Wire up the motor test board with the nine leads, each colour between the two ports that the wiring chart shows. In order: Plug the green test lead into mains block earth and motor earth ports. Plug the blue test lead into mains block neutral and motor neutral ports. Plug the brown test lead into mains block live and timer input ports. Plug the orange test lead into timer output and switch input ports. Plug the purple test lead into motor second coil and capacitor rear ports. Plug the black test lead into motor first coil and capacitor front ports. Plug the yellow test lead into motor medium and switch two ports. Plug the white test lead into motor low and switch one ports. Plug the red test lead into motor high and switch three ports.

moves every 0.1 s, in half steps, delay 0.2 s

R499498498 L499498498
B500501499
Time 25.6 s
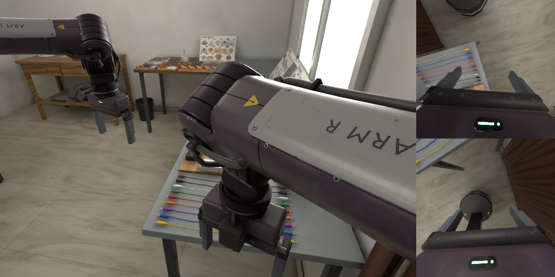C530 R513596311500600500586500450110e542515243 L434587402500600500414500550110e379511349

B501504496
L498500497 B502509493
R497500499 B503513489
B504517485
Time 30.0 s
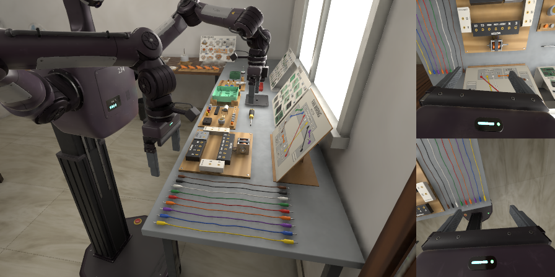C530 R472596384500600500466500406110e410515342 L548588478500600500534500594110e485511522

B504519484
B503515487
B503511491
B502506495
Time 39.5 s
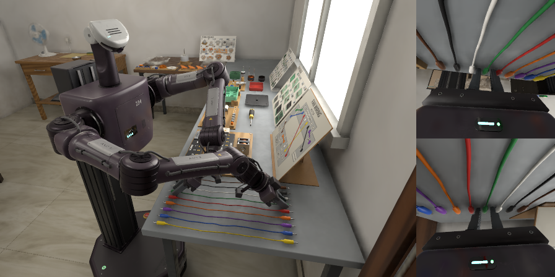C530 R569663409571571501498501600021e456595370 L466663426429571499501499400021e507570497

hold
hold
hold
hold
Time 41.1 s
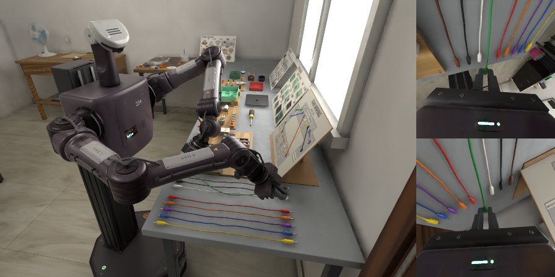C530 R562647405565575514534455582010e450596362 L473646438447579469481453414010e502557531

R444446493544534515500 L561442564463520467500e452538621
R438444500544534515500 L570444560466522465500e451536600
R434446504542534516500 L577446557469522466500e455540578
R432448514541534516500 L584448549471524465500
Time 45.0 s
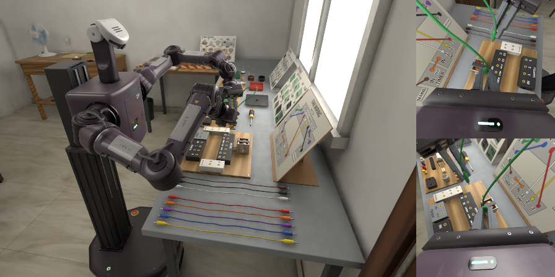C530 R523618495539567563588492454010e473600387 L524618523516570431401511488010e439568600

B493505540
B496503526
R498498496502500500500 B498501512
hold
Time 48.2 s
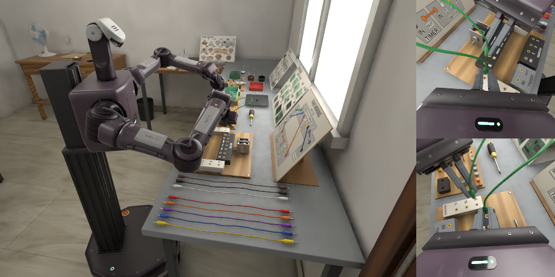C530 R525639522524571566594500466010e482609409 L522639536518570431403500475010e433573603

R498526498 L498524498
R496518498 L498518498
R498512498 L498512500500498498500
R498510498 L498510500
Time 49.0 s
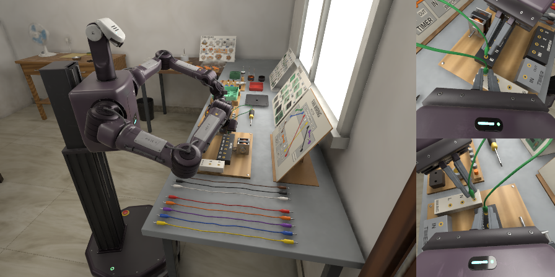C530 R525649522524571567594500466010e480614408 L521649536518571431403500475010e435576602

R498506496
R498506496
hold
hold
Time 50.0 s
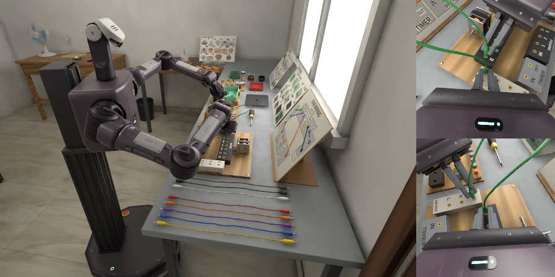C530 R525651522525570567594500466010e480615408 L521651536518570431403500475010e435577602

R498524496 L498524498
R498528496 L498526498
hold
hold
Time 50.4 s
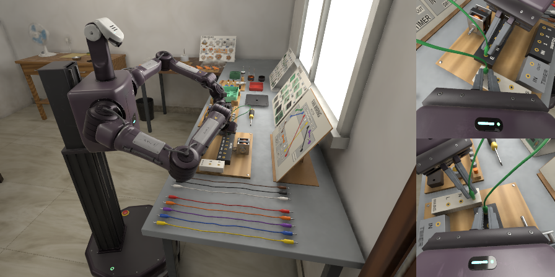C530 R525652522525569568594500465010e479616407 L521652536519570431403501475010e436578602

hold
R498506496e506488505 L498506500
R498496496 L498496500
R498494496 L498494500
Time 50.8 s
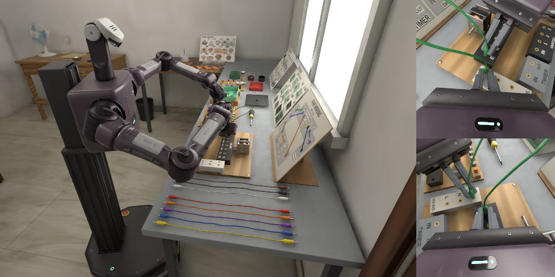C530 R525653522525569568594500465010e479615407 L521652536518570431403500475010e436578602

hold
hold
hold
R498498496 L498498500
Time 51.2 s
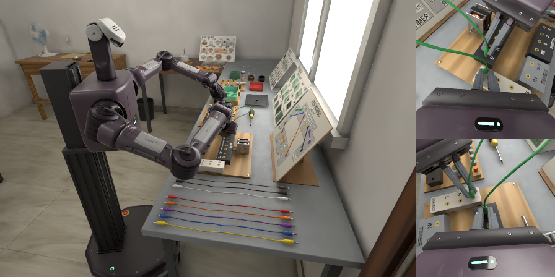C530 R525653523524571567594500466010e480615408 L521652536518571432403500475010e435577602

R498502496500502500510 L498500500500500500510
R498502496500502500507 L498502500500500500507
R498502496498500500500
hold
hold
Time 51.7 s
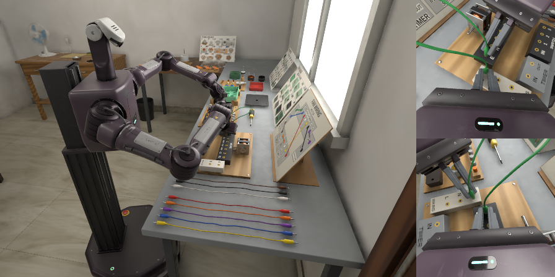C530 R525653522525570567594500465010e480615408 L521652536518571431403500475013e436577602

hold
R496494496 L498496498
R491482483 L495488506
R487464467 L493478515
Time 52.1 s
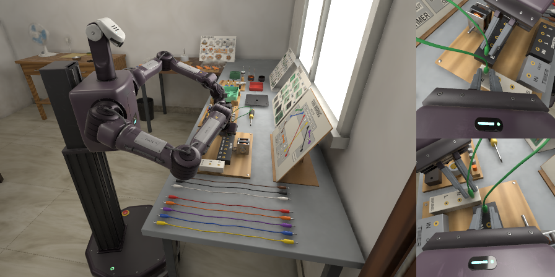C530 R525653522525571566594500465017e480615408 L521653536518571432403500475017e436577602

R479436448 L490460525
R473414437 L489440531
R475400440 L489418531
R479392448498498498500 L490402527500500502500
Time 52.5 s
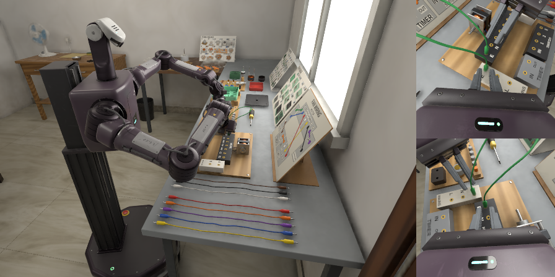C530 R522643514525571566594500465017e478610399 L520646541518571432403500474017e431575604

R485392465493490489500e507436487 L494388518501496512500
R491398483488482477500e512414499 L497380506500490526500
R497406494483476468500e508402503 L498382500499486536500e520470480
R498416498479472464500e500398504 L498396498500484542500e549434442
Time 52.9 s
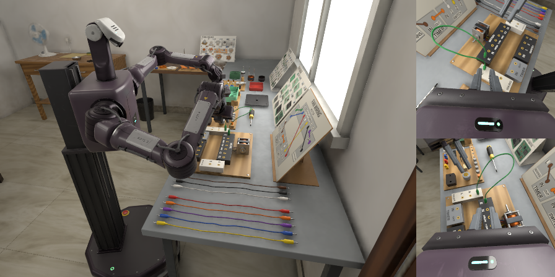C530 R518617504527571565595489472017e479596395 L519621546514572432405491471017e429566603

R498438498481472466500e495416506 L498422496502486540500
R498462496484478473500e492442499 L501448494503488530500
R498482496491488485500e496470504 L499478494502492518500
R498494500496496496500e500490504 L498492496501498506500
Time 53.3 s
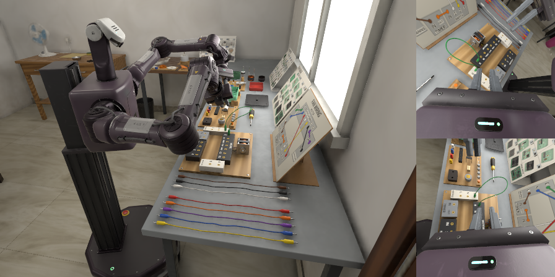C530 R518604504532573561594466492017e478577395 L518604546503574433414468461017e437554592

hold
hold
B500499499
B501496492
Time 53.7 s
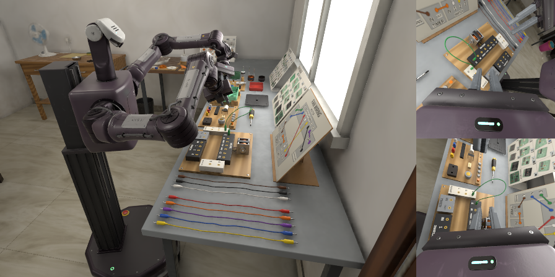C530 R518603504533573560592461496017e478576395 L519602546500575433416464459017e438553590

R498498496 B503488479
B504480465
L501498488 B505472452
B506466441
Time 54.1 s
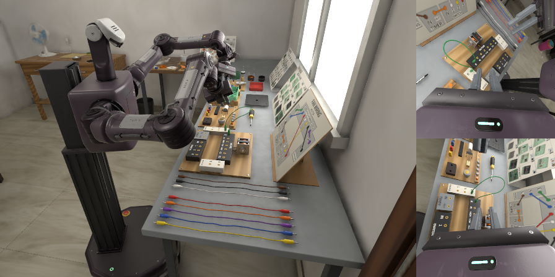C530 R520603496536573558592461492017e474576385 L522602538497574433415464463017e446553582

B506461434
B506459430
B506459429
B506461431
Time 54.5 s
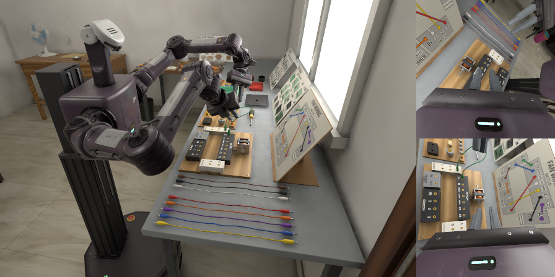C530 R525603454546573551589462475017e457576353 L535603495485575435409464479017e468553553

B506464437
B505469445
B504476457
B503483470
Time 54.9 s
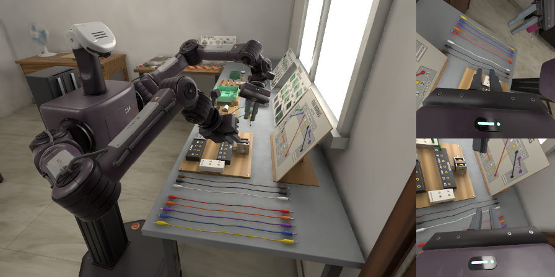C530 R520603410555573541582462458017e436576327 L538602448472575440407464498017e485553520

B502491485
hold
hold
hold
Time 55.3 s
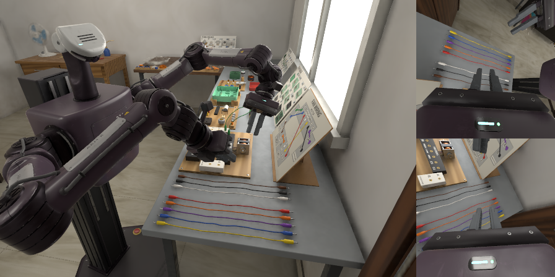C530 R516603394558573536578462451017e428576320 L537602430467575442407464505017e488553510

hold
hold
R492498486493490490504 L489498496505494506504
R487498480485480481500 L481498497511488515500
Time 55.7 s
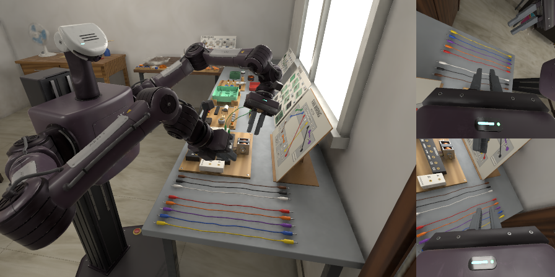C530 R517603395558573536579462451017e428576320 L537602432468575442407464505017e488553510

R482498471477472473500 L469498494516482521500
R480500461473468468500 L461498491520478526500
R482500451467466466500 L450502492521478528500e498492495
R486502445466466467500 L438504488523478527500e493494508
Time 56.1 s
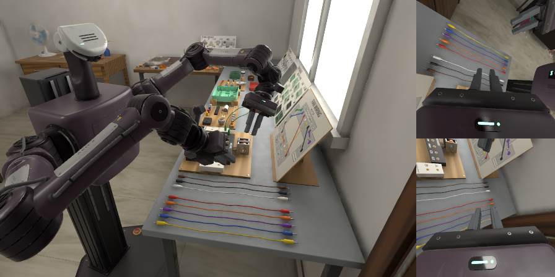C530 R514603390563568537577444471021e419579314 L533602431464575445413452492021e489552508

R495510441464468468500 L424512488525476526500e500510515
R506518440462470469500 L414522484526476528500e502520523
R525530443460472470500 L401532481527476527500e503524525
R542540448458474470500 L391540477529478526500e510536522
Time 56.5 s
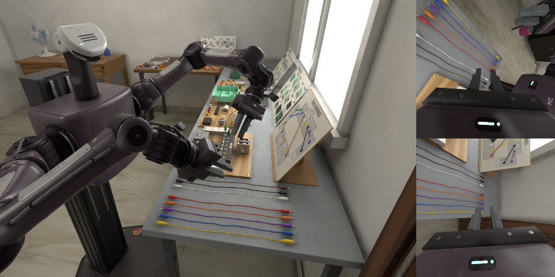C530 R513605376571560536561421512021e406583308 L516605427456576453430438464021e487554513

R560550458457476473500 L388548471529478526500e517542510
R574554469457476478500 L390552466530478524500
R584558487457478482500 L394556460532478523500
R591560498455482483500 L396560454532478523500
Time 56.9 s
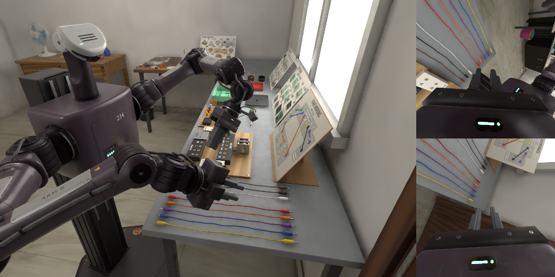C530 R524614367576556533541420543021e408587308 L495614422449577461448437442021e490562516

R595566512454482486500e588500540 L404564447534478522500
R596570523451480489500e595498551 L412568441538478520500
R589570532448480492500 L424570438541478519500
R578572537446480498500 L436570436543478518500
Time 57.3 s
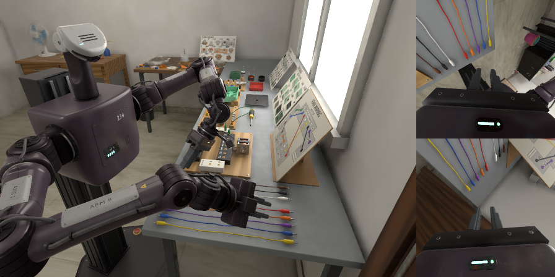C530 R545629367578557525524436573021e426588317 L474628410442577472470448420021e498570504

R560566537445480500500 L451566445543478518500
R541560532447480504500 L466560458545478517500
R523550522452482506500 L480550474541482512500
R510538513459484507500 L490540487535484509500
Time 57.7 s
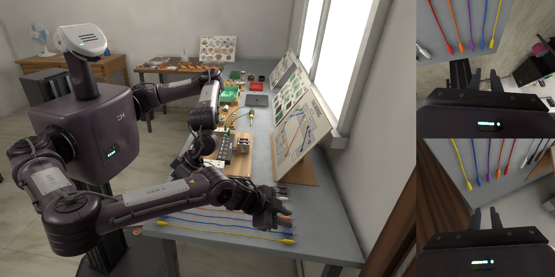C530 R562647375575565511507475597021e443588332 L461645397433574490492479402021e502577480

R501532506470488507500 L496534495525488506500
R497528503480492505500 L498530501515494504500
R496518502 L499518503507498501500
R498504501498500501500
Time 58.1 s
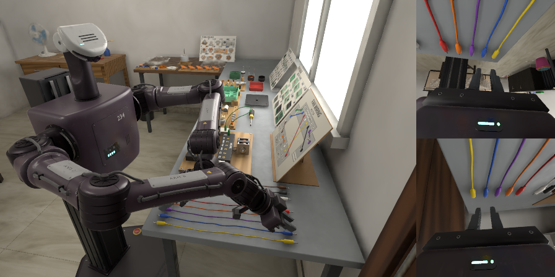C530 R563654376571570503499497600021e449587340 L460652395430571498501498400021e502581471

R498498501
L498498501
hold
hold
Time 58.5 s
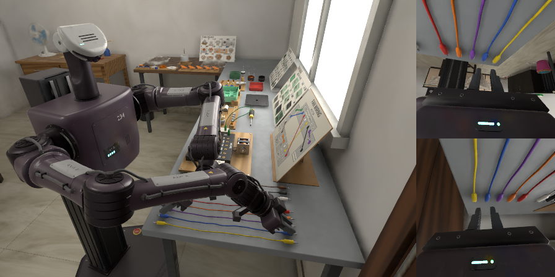C530 R563655376571570502498500600021e449587340 L460653395430571499502500400021e502581470

R497500503 L499498503
hold
L499500503
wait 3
R498508505 L497514503500498500500
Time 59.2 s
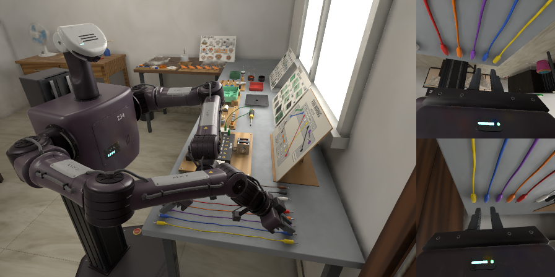C530 R563656377571571502498500600021e449587340 L460653395430571499502500400021e502581470

R496520511498500501500 L496528506
R495526509 L496536506
R498524505 L497534503
R498520501 L496528502
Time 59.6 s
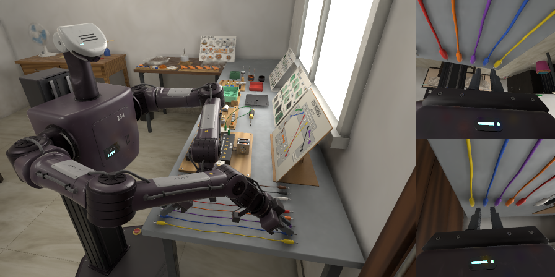C530 R563659378571571501498500600021e450589342 L460659396429571498503500400021e502584471

R497514499 L498520501500500500500
L498510501
hold
hold
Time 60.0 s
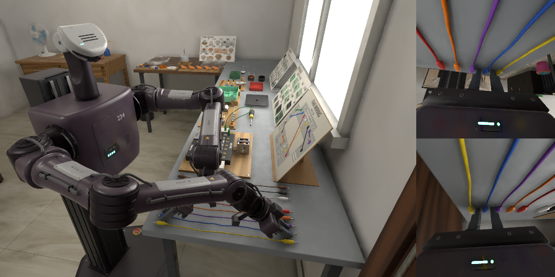C530 R563663378571571501498500600021e450591342 L460663396429570498502500400021e502586470

R498498501500500500479 L498504501500500500479
hold
hold
hold
hold
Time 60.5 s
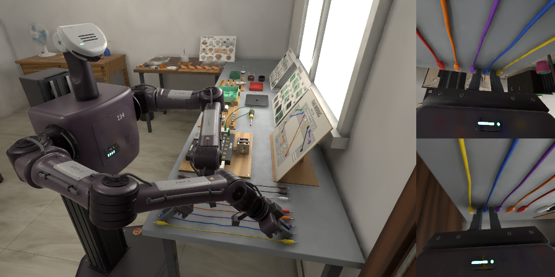C530 R563663378571571501498501600010e450591342 L460663396429570498502500400011e502586470

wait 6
R497498499
hold
hold
hold
R497474499509506500500 L496482502492502497500
R497448499520514500500 L499460503481508497500
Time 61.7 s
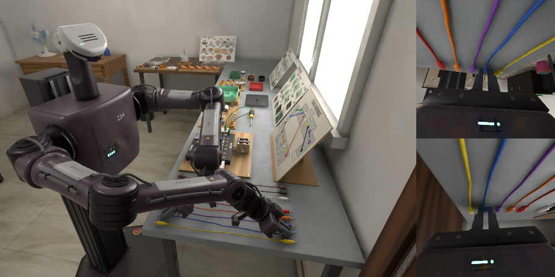C530 R563663378571571501498501600010e450591342 L460663396429570498502500400010e502586470

R490436498533520501500 L505444511470512496500
R483436497543526503500 L513440520463516495500
R475432489548530505500e476488467 L525438532460518494500
R468428488549530507500e473492464 L533434540460518494500
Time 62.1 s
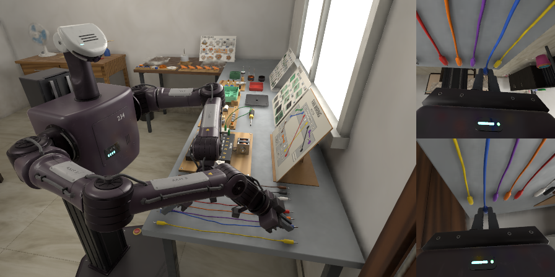C530 R562652377571571506510481598010e447589336 L461654398431571491495483402010e503582481

R459424488547530507500e468494462 L543430547460518494500
R452422486545530508500 L552426551461518491500
R447420489546530510500 L559426554461518491500
R439420492547532512500 L568426553463518490500
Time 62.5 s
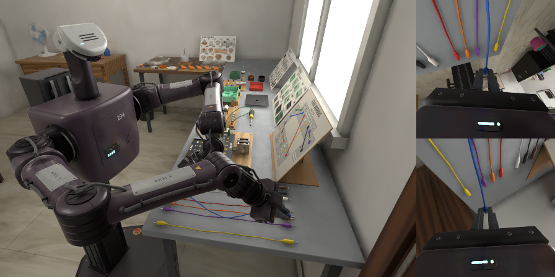C530 R554636375570570515533450580010e439586327 L470639407433571478481454413010e500575501

R437422497545532513500 L572426549463518490500e471458548
R437426502544532515500 L577426544463516490500
R437430506542532516500 L579432539465516490500
R440436512542532516500 L578436533466516489500
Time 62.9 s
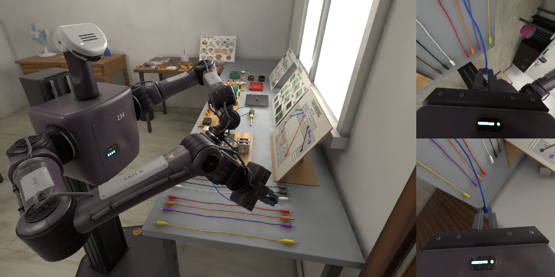C530 R542619373568569523555431547010e430585320 L486623418435568466466433434010e493567514

R444444516543532518500 L576440523466514489500
R448452521543534518500 L573446516466512489500
R457462526541534519500 L568456509469512490500
R465474529540534521500e501488502 L561462503469512490500
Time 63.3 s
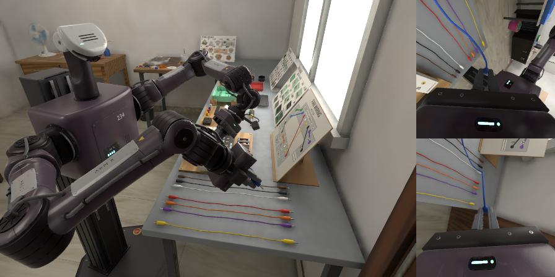C530 R529605375566569529571430508010e426584317 L503609425436562455453422458010e490558513

R474484529540534521500e498482501 L554472498469510490500
R479492531539536520500e501490502 L546480495469510490500
R485498531538538520500e510496507 L538490492471508489500
R492498530538536520500e510490508 L533496490472506491500
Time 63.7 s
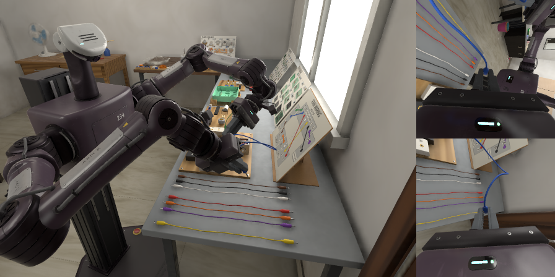C530 R522600381563570533577445468010e426581317 L517601426436556447444419482010e490554508

R497498528536536521500e510488508 L526498489472506491500
R498498525536538521500e509482509 L519500489474506490500
R501498522535538519500e511488510 L515498489475504489500
R501498517532534518500e516498512 L509498491478504490500
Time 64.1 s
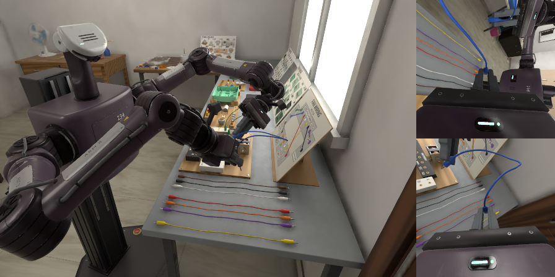C530 R521600388561571535570472435010e427578319 L524601424437548439438422502010e492560509

R502498514526528515500e516502511 L506498493481504491500
R502500510518522512500 L504500494486502493500
R500500504510512507500 L500498496492500497500
hold
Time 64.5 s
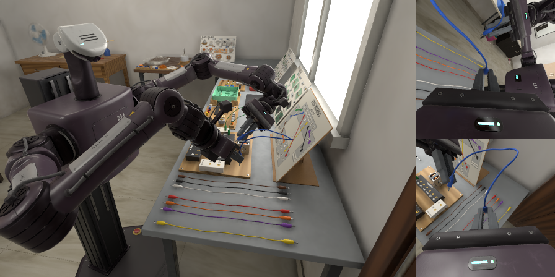C530 R522600392561571536554496416010e430577321 L527601422438543434432428516010e493564511

hold
hold
hold
hold
L495500498
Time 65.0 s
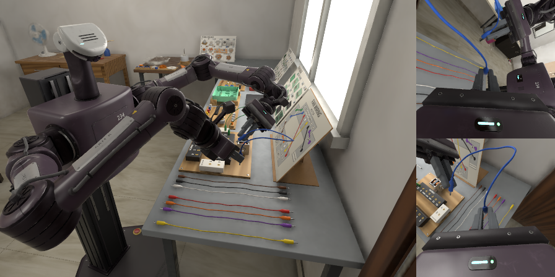C530 R522600392560571535551500414010e430577321 L527601422439542433432429518010e493565512

hold
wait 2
B499503504
B498510514
B497520528
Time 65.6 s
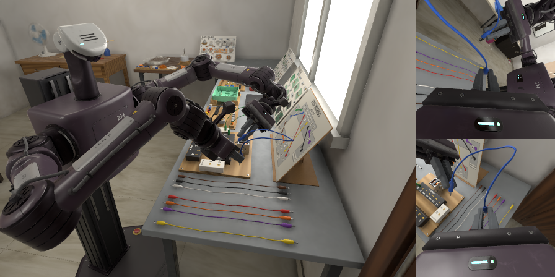C530 R522600392560571536551500414010e431577321 L527601421439542433432429518010e493565512

B494530542
B492539554
R498498511 B490545562
R495496506500502500500 B489549568
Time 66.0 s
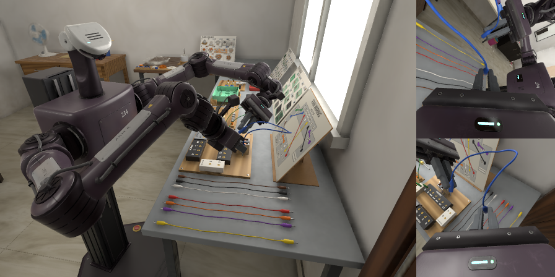C530 R529600421555571543561500421010e447577340 L530601450447542426430429509010e486565537

B489551571
B489550570
B489547566
B490541559
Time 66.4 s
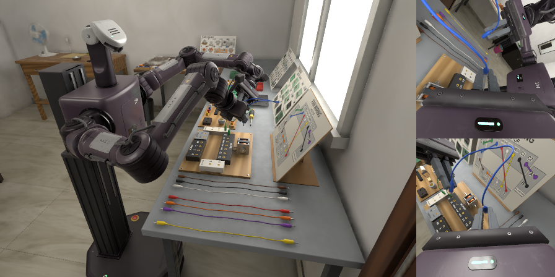C530 R533600474545571553576500435010e469577376 L527601503465542416430429494010e466565577

B493534549
B495526536
B497516522
hold
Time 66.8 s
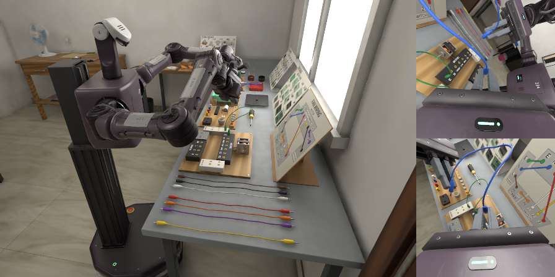C530 R528600509537572559585499447010e480577404 L518601537477542412431429484010e446565603

hold
hold
hold
hold
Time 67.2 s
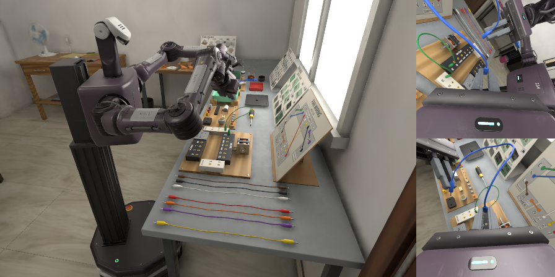C530 R527600513536571560586500449010e481578407 L517601541479542412432429482010e444565604

hold
hold
hold
hold
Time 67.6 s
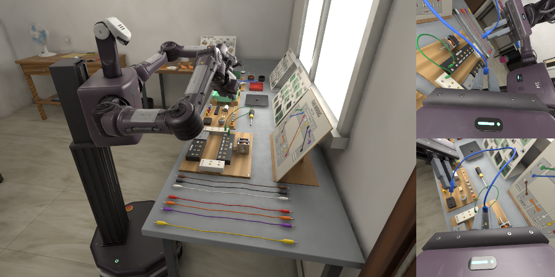C530 R527600515536571560586500449010e481577407 L517601542479542412432429483010e444565605

hold
hold
hold
hold
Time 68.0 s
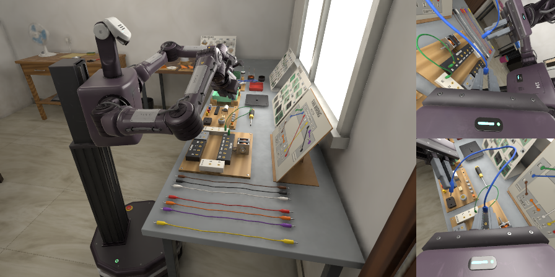C530 R527600514536571560586500449010e481577407 L517601542479542412432429483010e444565605

R494528497 L494528496
R492558497 L491558493503500494500
R490572499 L489570489510500479500
R488568499 L487566487520500460500
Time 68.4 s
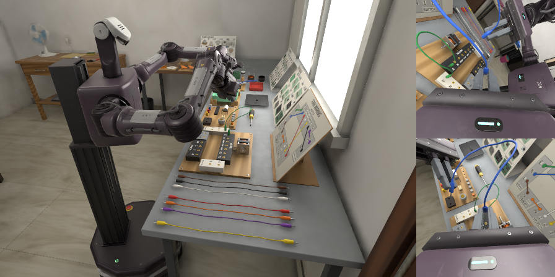C530 R527607514536571560586500449010e481581406 L516607541480543412431430482010e444568606

R486560497 L485556487524500452500
R486550497 L485548489524500450500
R490548497 L489546491524500450500
R492548497502498500500 L493548491522500452500
